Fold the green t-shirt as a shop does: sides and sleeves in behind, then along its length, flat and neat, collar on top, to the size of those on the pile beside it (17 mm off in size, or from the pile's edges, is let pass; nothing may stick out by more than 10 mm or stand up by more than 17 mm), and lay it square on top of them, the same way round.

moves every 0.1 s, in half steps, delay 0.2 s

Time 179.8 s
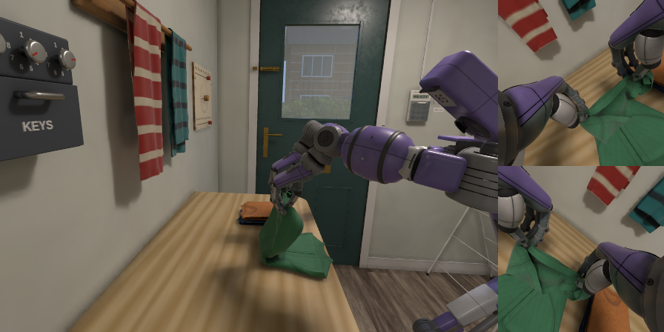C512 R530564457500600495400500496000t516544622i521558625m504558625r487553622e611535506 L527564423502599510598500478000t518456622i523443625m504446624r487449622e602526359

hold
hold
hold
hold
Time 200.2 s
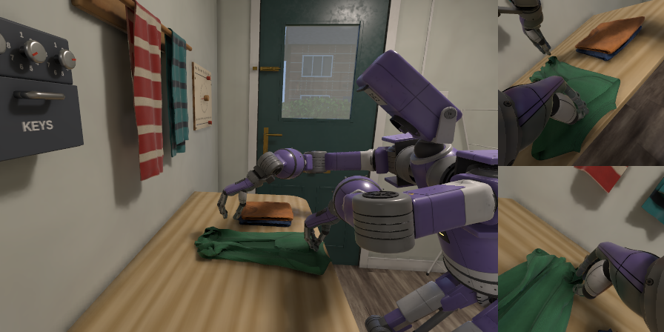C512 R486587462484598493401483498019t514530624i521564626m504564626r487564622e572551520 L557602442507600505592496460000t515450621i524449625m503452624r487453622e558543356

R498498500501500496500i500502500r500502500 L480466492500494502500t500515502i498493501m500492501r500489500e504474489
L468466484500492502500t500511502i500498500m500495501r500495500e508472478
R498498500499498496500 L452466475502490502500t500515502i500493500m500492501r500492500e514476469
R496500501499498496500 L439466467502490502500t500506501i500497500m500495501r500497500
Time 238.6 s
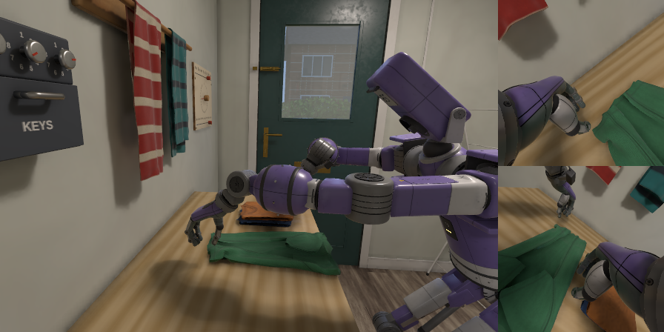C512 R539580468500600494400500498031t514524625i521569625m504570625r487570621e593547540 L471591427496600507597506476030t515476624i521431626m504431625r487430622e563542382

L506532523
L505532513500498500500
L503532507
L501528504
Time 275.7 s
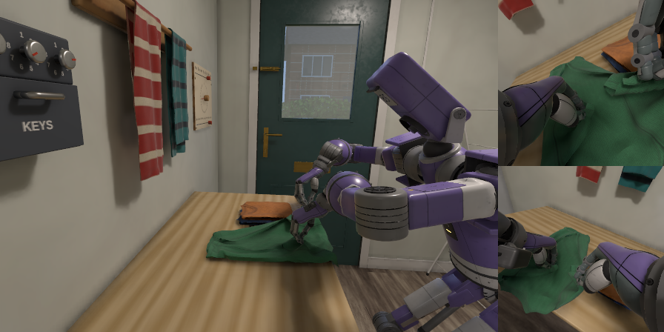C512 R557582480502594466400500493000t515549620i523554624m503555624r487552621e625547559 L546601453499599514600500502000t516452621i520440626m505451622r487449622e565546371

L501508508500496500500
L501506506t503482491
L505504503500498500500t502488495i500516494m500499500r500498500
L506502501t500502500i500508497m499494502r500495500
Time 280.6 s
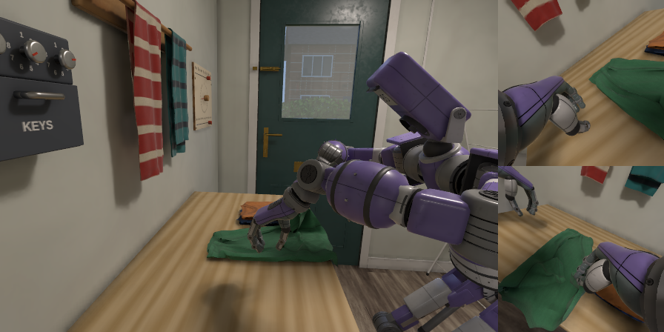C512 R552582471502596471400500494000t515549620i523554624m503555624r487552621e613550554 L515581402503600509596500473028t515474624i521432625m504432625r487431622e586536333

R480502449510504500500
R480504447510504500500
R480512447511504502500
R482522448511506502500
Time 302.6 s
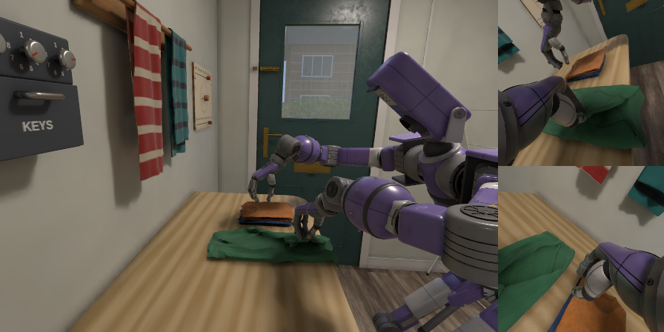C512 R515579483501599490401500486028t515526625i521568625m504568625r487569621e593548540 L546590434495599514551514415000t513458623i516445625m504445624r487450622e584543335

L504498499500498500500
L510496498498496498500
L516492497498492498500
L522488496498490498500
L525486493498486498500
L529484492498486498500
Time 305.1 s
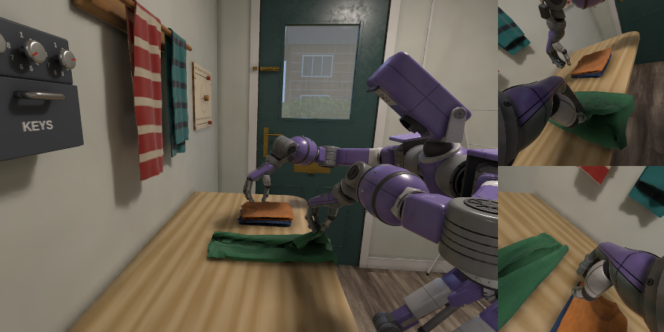C512 R509580482501599490401499486028t515526625i521568625m504568625r487569621e590548537 L556584434496599510567510426000t513458623i516445625m504445624r487450622e583540336

R443508490501500504500 L491488538500494500500e471492540
R442506493499500506500 L492488542500494500500
R444508492 L492488544500494498500
R446508492501502504500 L494488546500494498500
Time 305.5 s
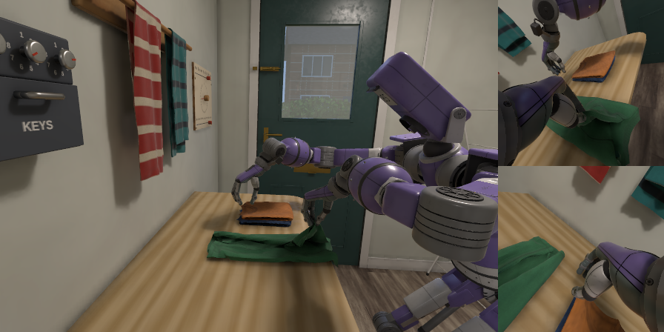C512 R498581480499600490401498485028t515526625i521568625m504568625r487569621e584548529 L554581442496599509570510429000t513458623i516445625m504445624r487450622e577538344

R448506492501502504500 L497488547498492500500
R452506493501500504500 L497488547498494500500
R460506495501500504500 L496490545500494500500
R469504496 L498492543500494500500e482488546
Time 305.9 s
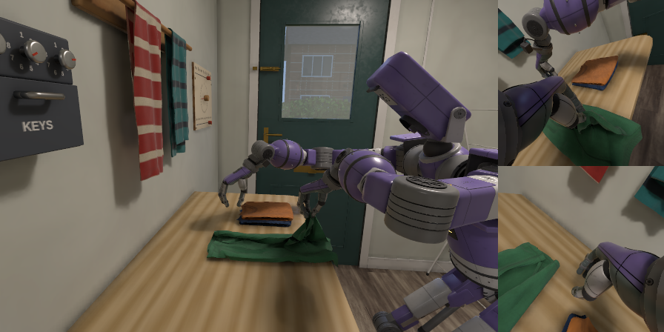C512 R486583478497599490401495486028t515526625i521568625m504568625r487569621e578548519 L552579451496600508573508433000t513458623i516445625m504445624r487450622e571536355

R477502496 L499492539500494500500e485486541
R485500499 L498492535500496500500
R494500499500500502500 L497494529500496500500
L499496525
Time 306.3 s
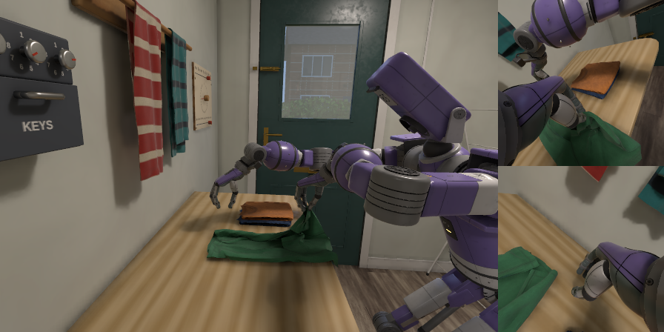C512 R479584478495599490401494486028t515526625i521568625m504568625r487569621e575547512 L552577460496600507576508436000t513458623i516445625m504445624r487450622e567534365

L499498516500498500500
L500498510
L499500504
hold
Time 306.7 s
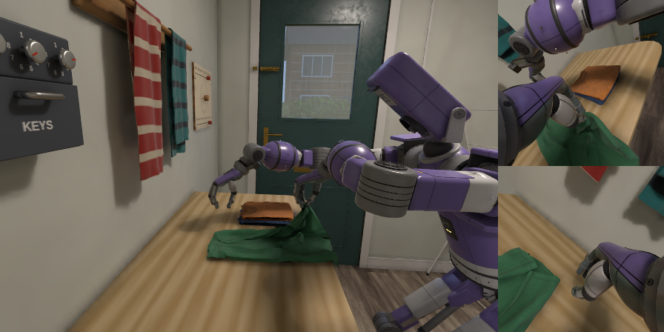C512 R478584477495599490401493486028t515526625i521568625m504568625r487569621e574547511 L552576466496600507578507437000t513458623i516445625m504445624r487450622e565533371

hold
hold
hold
hold
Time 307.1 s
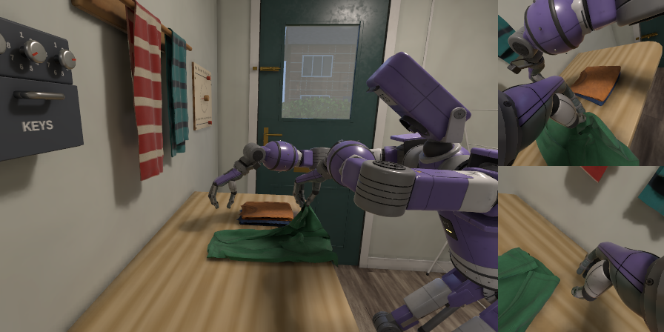C512 R478584477495599490401493486028t515526625i521568625m504568625r487569621e574547511 L551576466496600507578507437000t513458623i516445625m504445624r487450622e565533371

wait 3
L500500498
L499500494
L500500488
L499500482
L497502476500498500500
L496504470
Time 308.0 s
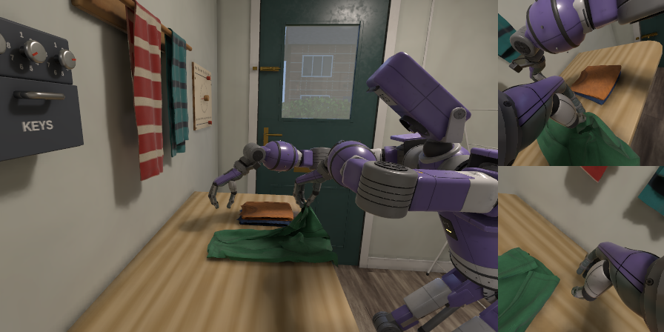C512 R478584477495599490401493486028t515526625i521568625m504568625r487569621e574547511 L551576465496600507578507437000t513458623i516445625m504445624r487450622e565533370

L496506466500498498500
L495506464500498498500
L495508462500496500500e513498463
L495512462
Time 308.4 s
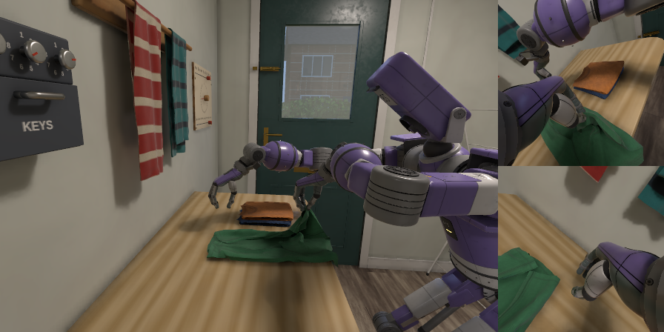C512 R478584477495599490401493486028t515526625i521568625m504568625r487569621e574547511 L551577458497600507578507438000t513458623i516445625m504445624r487450622e567535364

L495514464500498500500
L496516466500496498500
L495516472
L496514476498498500500
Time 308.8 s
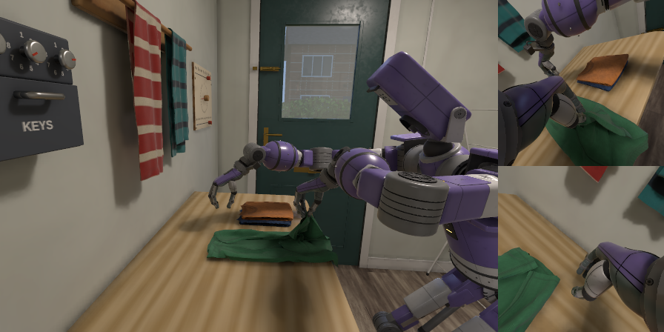C512 R478584477495599490401493486028t515526625i521568625m504568625r487569621e574547511 L550580450496600507580507440000t513458623i516445625m504445624r487450622e570535357

L497510482
L498506490500498500500
L499504496
hold
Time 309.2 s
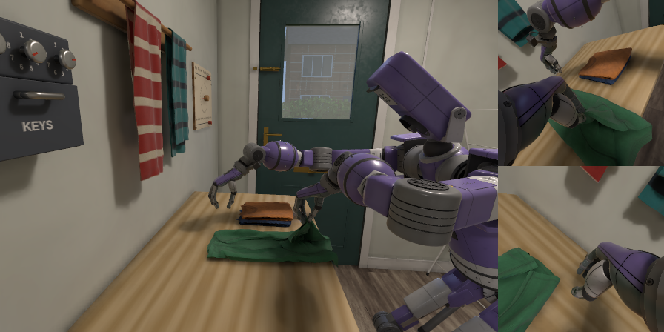C512 R478584477495599490401493486028t515526625i521568625m504568625r487569621e574547511 L549582446496600507581507441000t513458623i516445625m504445624r487450622e572537352

hold
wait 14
L499502496
L499504492
L499508486
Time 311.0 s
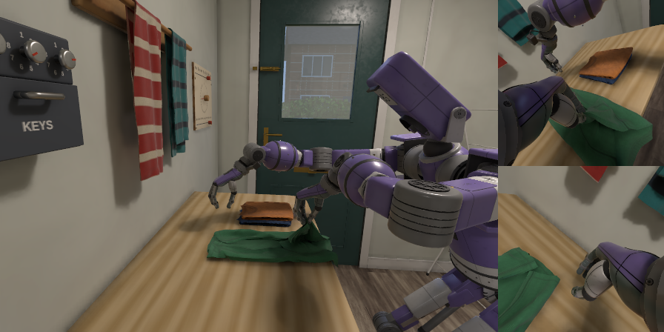C512 R478584477495599490401493486028t515526625i521568625m504568625r487569621e574547511 L549583446496600507581507442000t513458623i516445625m504445624r487450622e572538352

L499512482
L496518476500498500500
L495522472
L494526471500498500500
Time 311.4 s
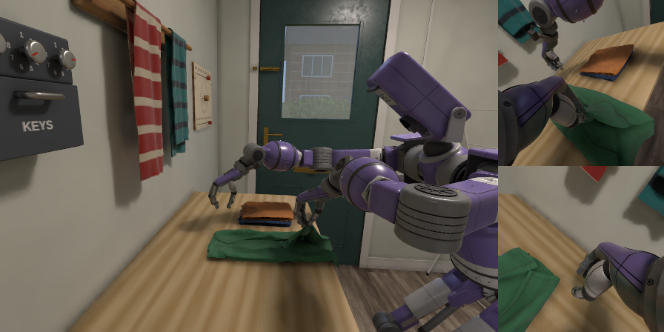C512 R478584477495599490401493486028t515526625i521568625m504568625r487569621e574547511 L548584442496600507581507442000t513458623i516445625m504445624r487450622e574539349

L495528472
L495532472500498500500
L493534475
L494534479500498498500e512510486
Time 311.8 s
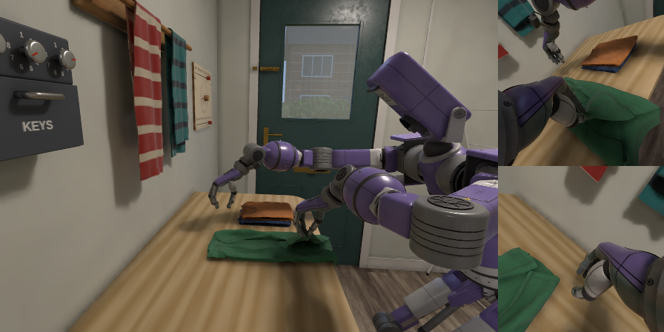C512 R478584477495599490401493486028t515526625i521568625m504568625r487569621e574547511 L547590437496600507582507443000t513458623i516445625m504445624r487450622e577542344

L492532481498498498500
L493528485
L496524489
L499518492500498498500
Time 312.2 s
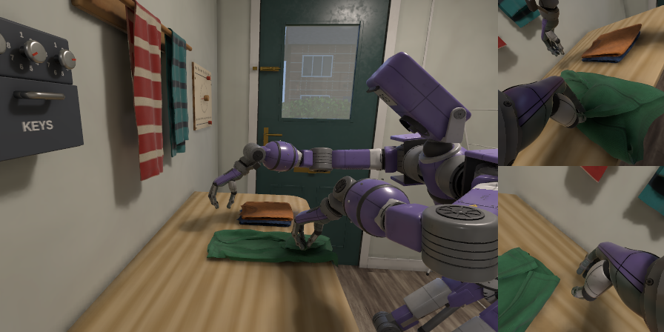C512 R478584477495599490401493486028t515526625i521568625m504568625r487569621e574547511 L546597432497600506583506444000t513458623i516445625m504445624r487450622e580545341

L497510496
L498504498
L500502500
hold
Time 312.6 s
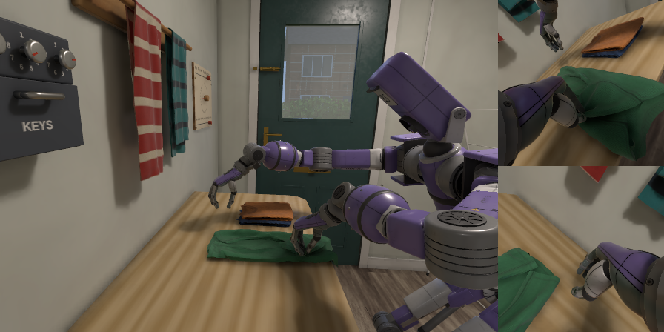C512 R478584477495599490401493486028t515526625i521568625m504568625r487569621e574547511 L545600431498600506583505445000t513458623i516445625m504445624r487450622e581547340

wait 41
L496500501
L494502503
L491502506
L489502508
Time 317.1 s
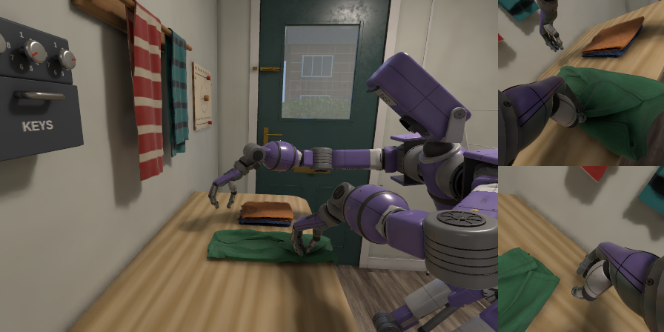C512 R478584477495599490401493486028t515526625i521568625m504568625r487569621e574547511 L545600431498600506583505445000t513458623i516445625m504445624r487450622e580547340

L489502508
L491502506
Lt504481492i503514495m500504498r500498500
Lt503495498i504505498m500501500r500494500
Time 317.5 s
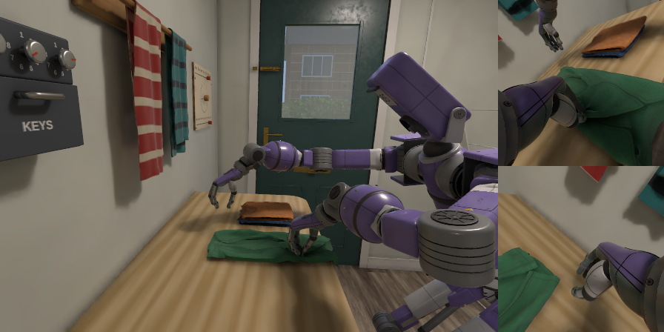C512 R478584477495599490401493486028t515526625i521568625m504568625r487569621e574547511 L543601432498600506583505445000t513458623i516445625m504445624r487450622e579547341

Lt502505501i503499500m500497501r500493500
Lt501506501i502498500r500494500
Lt500507501i501497500m500497501
Li501496500m500497500r500497500
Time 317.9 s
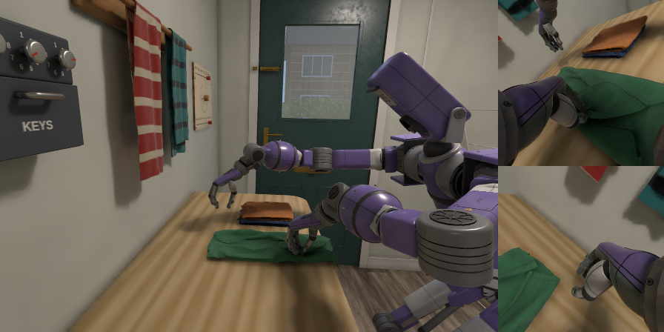C512 R478584477495599490401493486028t515526625i521568625m504568625r487569621e574547511 L542601432498600506583505445001t515460624i520444625m504444625r487444622e579547342

Lt500504500i500496500m500497500r500496500
Lt500502500r500497500
Li500499500
Lt500503500i500497500m500497500r500497500
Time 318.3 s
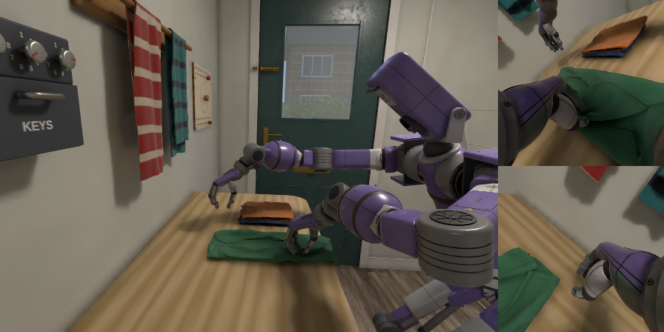C512 R478584477495599490401493486028t515526625i521568625m504568625r487569621e574547511 L542601432498600506583505445012t515467624i521440625m504440625r487439622e579547342

Lm500497500r500497500
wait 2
Lt500503500i500497500m500497500r500497500
Lt500503500m500496500r500497500
Lt500503500m500497500
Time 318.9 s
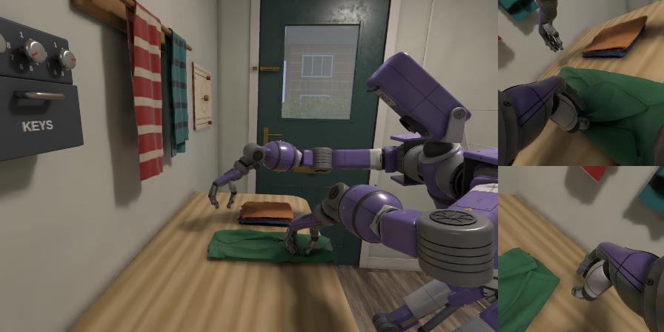C512 R478584477495599490401493486028t515526625i521568625m504568625r487569621e574547511 L542601432498600506583505445019t515470624i521436625m504437625r487436622e579547342

Li500499500
Lt500502500i500498500m500498500r500498500
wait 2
L500498500
L500494500t500501500
L500486500
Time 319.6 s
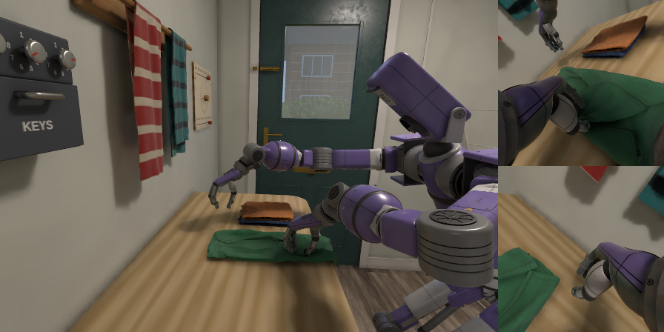C512 R478584477495599490401493486028t515526625i521568625m504568625r487569621e574547511 L542601432498600506583505445028t515474624i521432625m504431625r487431622e579547342

L498480500i500499500r500499500
L496472501500498500500
L494468499t500501500m500499500
L492466500500496500500e496474503
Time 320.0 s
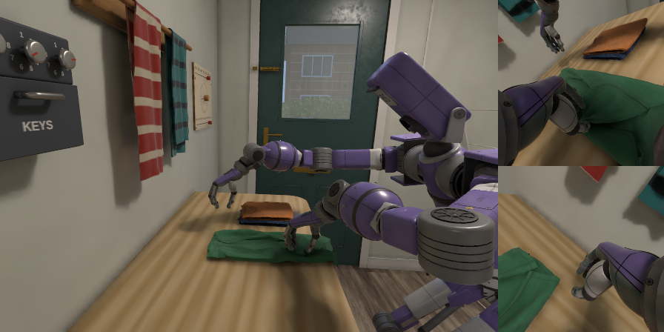C512 R478584477495599490401493486028t515526625i521568625m504568625r487569621e574547511 L542599432498600506583505445028t515475624i521432625m504431625r487431622e579546342

L485466497500494500500i500499500
L472464493500492500500
L455464486502490500500t501501500m500499500r500499500
L433466480502488500500
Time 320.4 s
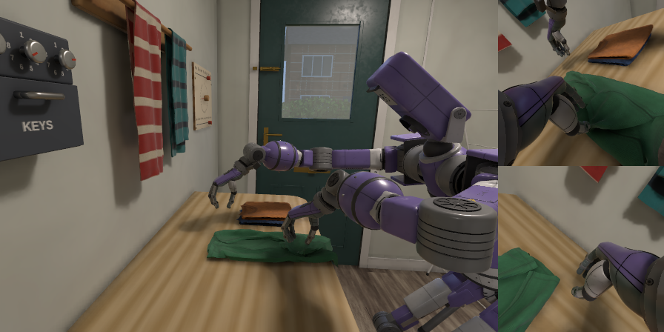C512 R478584477495599490401493486028t515526625i521568625m504568625r487569621e574547511 L540591432497600506585505447030t514476624i521431625m504431625r487430622e578542342

L412466474502486500500
L402476476502486500500
L401486480502484500500t500501500i500499500r500499500e482490526
L402496486500484500500e478492535
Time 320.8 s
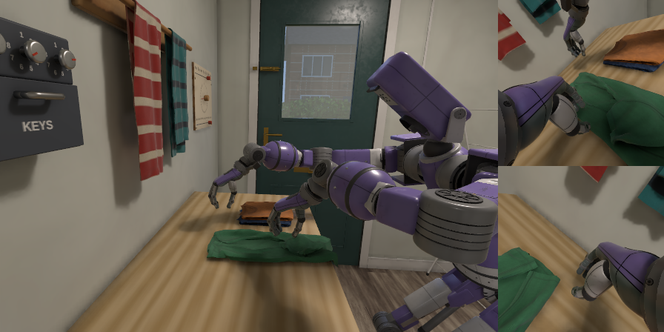C512 R478584477495599490401493486028t515526625i521568625m504568625r487569621e574547511 L527584428497600507589505455032t515476624i521430625m504430625r487429622e578539343

L406498489500486500500m500499500e475498541
L409502493502486500500e472502548
L413504492502486500500t500501500i500499500r500499500
L420502495500488500500
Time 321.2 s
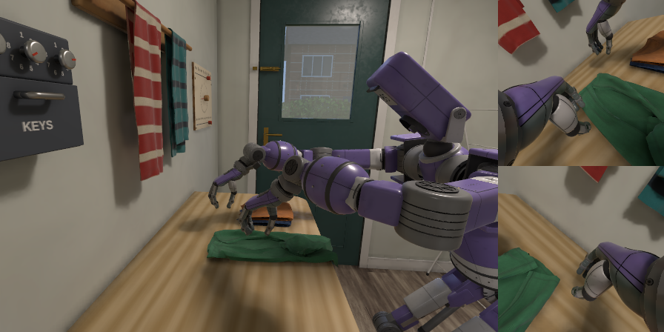C512 R478584477494599490401493486028t515526625i521568625m504568625r487569621e574547511 L506582425498600507593504464033t515477624i521429625m504429625r487428622e573538350

L428502495500490500500m500499500
L440504497500492502500
L451506497500494502500t500501500
L465504498498496502500
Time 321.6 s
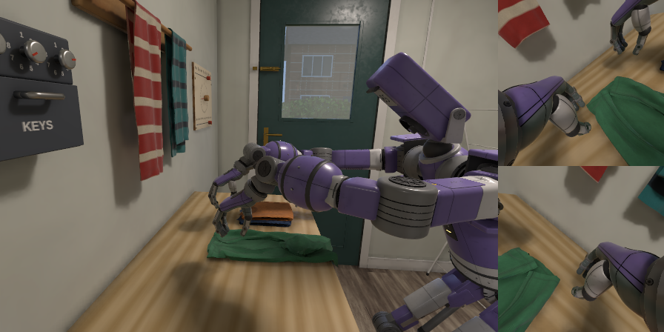C512 R478584477494599490401493486028t515526625i521568625m504568625r487569621e574547511 L489583424499600508596503472034t515478624i521428625m504428625r487428622e568538361

L480504500498496500500
L490502500
hold
hold
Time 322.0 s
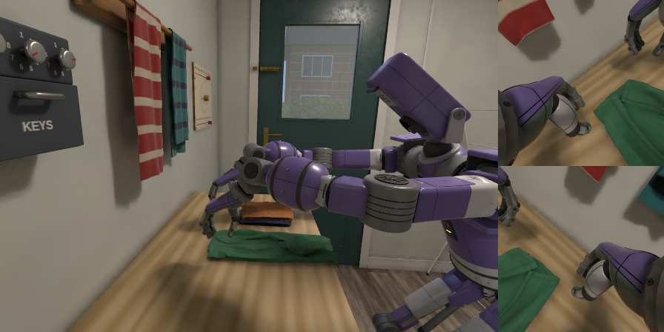C512 R478584477495599490401493486028t515526625i521568625m504568625r487569621e574547511 L481583423498600507597503476036t515478624i521428625m504428625r487428622e566539368

hold
R500502498t500499500i500501500m500501500r500501500 L500502502
R501506494500502500500t500498500i500502500m500502500r500502500 L499504504
R502512487502502498500 L498510509
R501516482502504498500t500498500i500502500m500502500r500502500 L496516513500498498500
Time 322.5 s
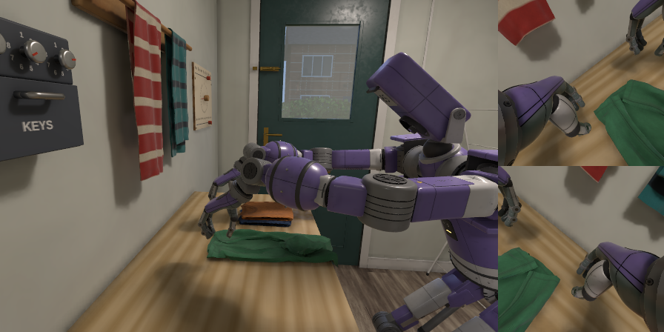C512 R478584477495599490401493486028t515525625i521568625m504568625r487569621e574547511 L481584423498600507597503476036t515479624i521428625m504428625r487428622e565539369

R501518475501504496500t500498500 L493522518
R501522471503504495500t500498500i500502500m500502500r500502500 L494524520500498498500
R501526473503506495500t500498500 L494526522498496498500
R503530471503506495500 L494530522498496498500
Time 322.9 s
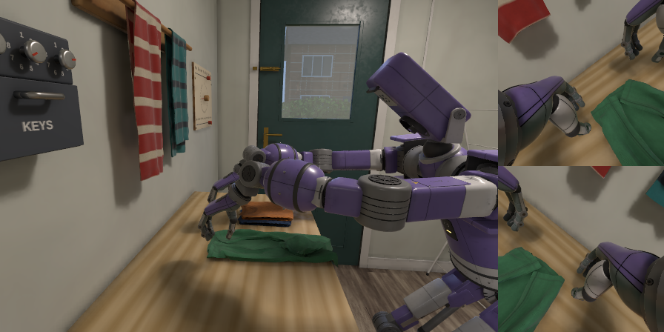C512 R478587474496600491401495488033t515523624i521571625m504571625r487571621e574548508 L480587426499600507597502477036t515479624i521428625m504428625r487428622e565541372

R501532475503504495500 L494530520500498498500e494506532
R502532477501504496500 L495530515
R501532484 L496530511
R500532490 L498532509
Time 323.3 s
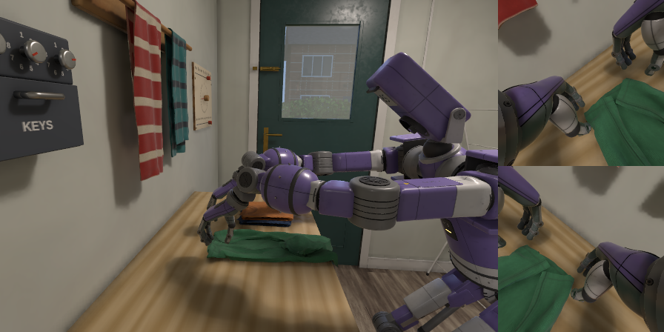C512 R479593468500600494400499492036t515522624i521572625m504572625r487573621e572549503 L479593430501600506598500479036t515479624i521428625m504428625r487428622e564543378

R501528494 L499530504
R501526494 L499526504
R501524496 L501522504
R500520498 L500520502
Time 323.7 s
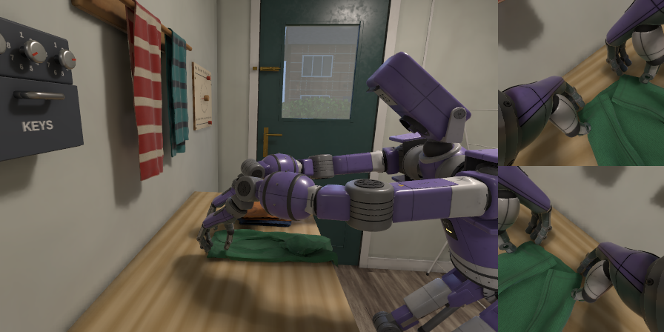C512 R479599466501600494400500493036t515521624i521572625m504572625r487573621e572552500 L478599432501600506598500479036t515479624i521428625m504428625r487428622e564546381

R500516500 L500518500
R500514498 L498514500
R500510500 L500508500
R500506500 L500506500
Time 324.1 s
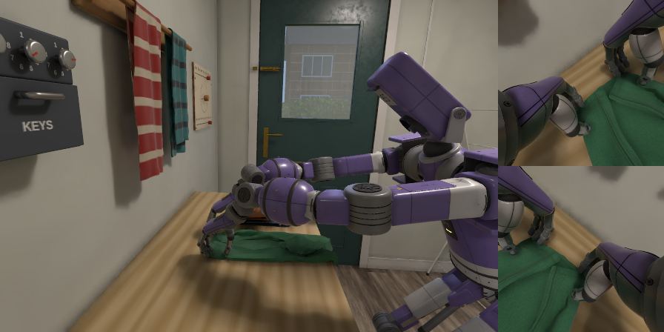C512 R479604465501600494400500493036t515522624i521572625m504572625r487573621e572554499 L478604432501600506598500479036t515479624i521428625m504428625r487428622e564548382

L500504500
hold
Li500499500
hold
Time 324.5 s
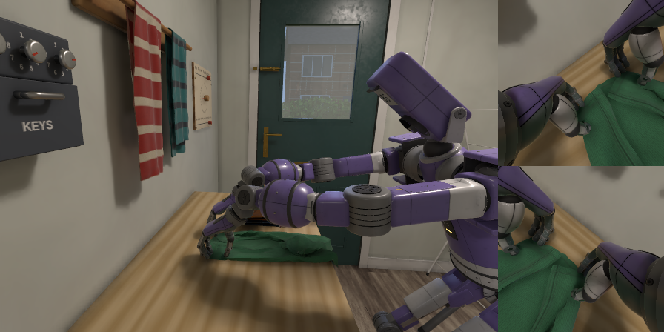C512 R479605465500600494400500493036t515522624i521572625m504572625r487573621e572555499 L478605433501600506598501479035t515478624i521428625m504428625r487428622e564549383

Rt501502500i500498500m500498500r500498500 Lt500498500i500502500m500502500r500502500
R502504500t501507499i500496500r500494500 L500502500t501492499i500504499r500506500
R504504501t501515497i500492499m500496499 L502502500t501483496i500509498m500505499
R504504501t502524493i499487497m500493498r500495500e502496510 L504502499t502474492i499514496m501508497r500504500
R504504501t502526491i499485496m500492498r500497500 L504502499t502476492i499514497m501508498r500503500
Rt502519493i499488496m500493498r500496500 Li500510497m500507498r500503500
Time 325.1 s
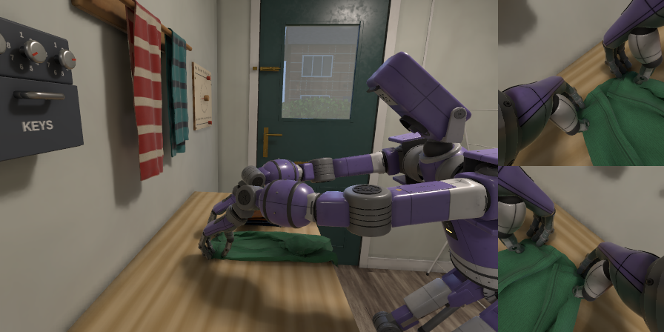C512 R480605465500600494400500493022t516531623i521567625m504569625r487567621e573555499 L479605432501600506598501479019t516467622i521435624m504432625r487433622e564549382

R504502499t502512496i500490497m500494499r500496500 L502500500t501491497i500508498m500505499r500504500
R504502501t502511496i500489497m501495499r500496500 L504500499t501490496i500510497m500505499r500505500
R504502501t502510496m501495499r500496500 L504500499t501491497m500504500
Rt501507497i500490497m500496499r500496500 Lt500494498i500509498r500504500
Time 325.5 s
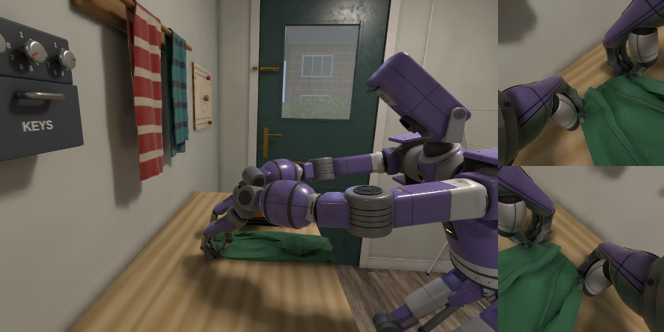C512 R480605465500600494400500493001t516545619i521561624m504562623r487563621e573555501 L479605432501600506598501479000t517454619i521441623m504440622r487437622e564549381

Rt500503499i500492498m500497500 Lt500497500i499507499m500501501r500503500
Rt500502500i500493498 Lt499499500i499506499r500503500
Rr500499500 Lt499500501r500503500
Rt501506498i499492497m500497499r500498500 Lt500498500i500506498m500502500
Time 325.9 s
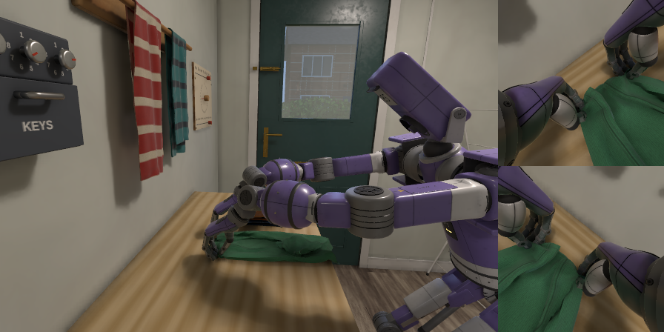C512 R481605465500600494400500493001t516544620i521560624m504561624r487558621e573555502 L480605432501600506598501479000t517455620i521441624m504442623r487442622e564549380

Rt501512495i499489496m500495498 Lt500494498i500507498
Rt502514494i499487496m500494498 Lt501490496i500509497m500504499r500501500
Rt502516493i499486495m500494498 Lt502483492i499514495m500506498r500501500
Rt502517492m500494498 Lt502482492
Rt502518492i499485495m500493498r500499500 Lt502482491i499515494m500505498r500502500
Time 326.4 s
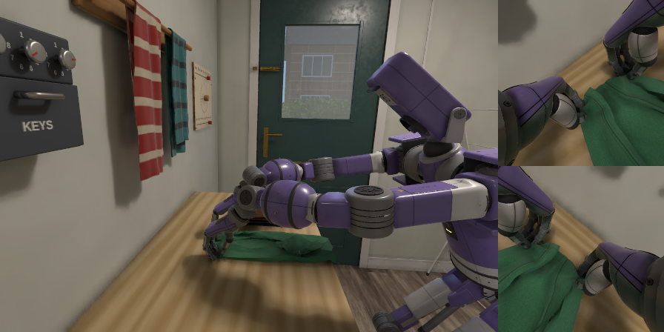C512 R481605465500600494400500493000t516544621i521559625m504559624r487556621e573555502 L480605432501600506598501479000t516456621i521443624m504443624r487445622e564549380

Ri500485494 Lt502481491i500516494m500506498
Ri500484494m501492497r500498500
Rt503519491i499483494 Lt502481491r500501500
Lt502480490i499517493m501506497r500502500
Rm500492497
Rt503520491m500492497r500499500
Ri500483493
Rt503521490m500491496
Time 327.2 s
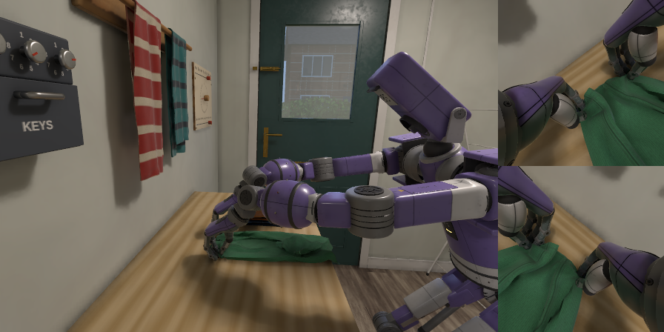C512 R481605465500600494400500493000t516544621i520559625m504558625r487554621e573555502 L480605432501600506598501479000t517455621i523444625m504445624r487448622e564549380

Ri499482493r500499500
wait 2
L498504500
hold
L500502500
hold
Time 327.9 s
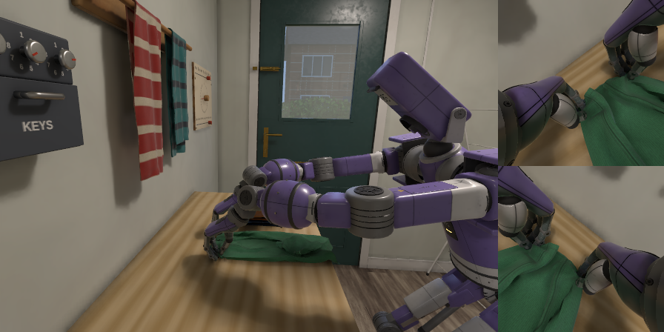C512 R481605465500600494400500493000t515544622i520559626m503558625r487553621e573555502 L480605432501600506598501479000t517455621i523444625m504445624r487449622e564549381

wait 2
R500502502 L500500500
R500498502 L500496500
R500492502 L500490500
R502484500 L502482502
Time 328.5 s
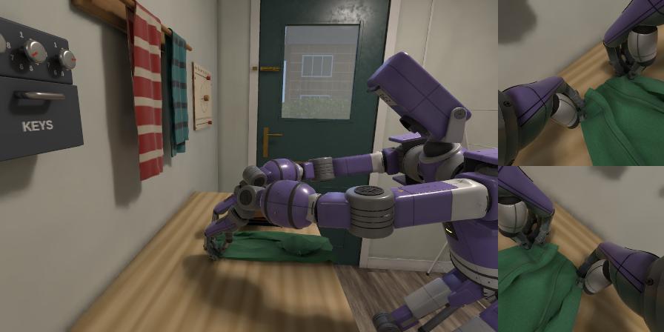C512 R481605465500600494400500493000t515544622i520559626m503558625r487553621e573555502 L480605432501600506598501479000t517455621i523444625m504445624r487449622e564549380

R506476499 L506476501
R508472499r500499500 L508472500
R512470498 L510468500
R514468497 L514466499
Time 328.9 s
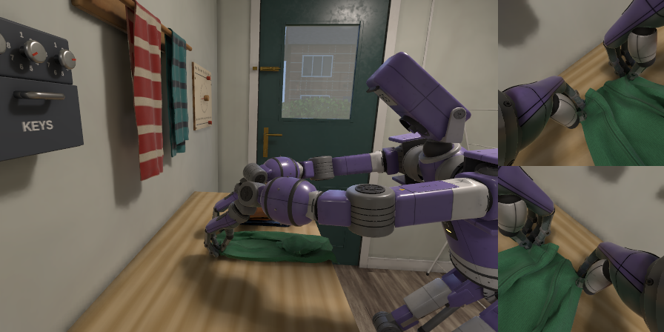C512 R481602465500600494400500493000t515544622i520559626m503557625r487553621e573553503 L480602432501600506598501479000t517455621i523444625m504445624r487449622e564548379

R520468498 L520468498e502474477
R522468500 L524468499500500498500
R526470499 L526470497
R526474499 L526474499
